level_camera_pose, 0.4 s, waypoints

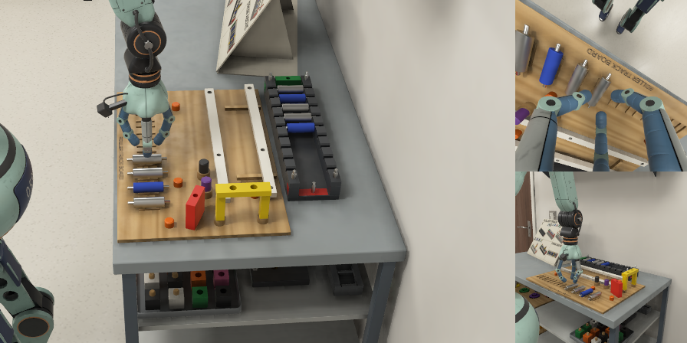R -158 1035 1350, 0 100 0, -13 0 99, 34, tips 0 -25 147, 22 13 146, -21 12 146. Base. Camera 1951, 4 63 78, 100 -6 0
R461759588500600500487500599034t500500500i500500500m500500500 B500500500

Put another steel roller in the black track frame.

R460760587500600500487500599033i501501500m499501500
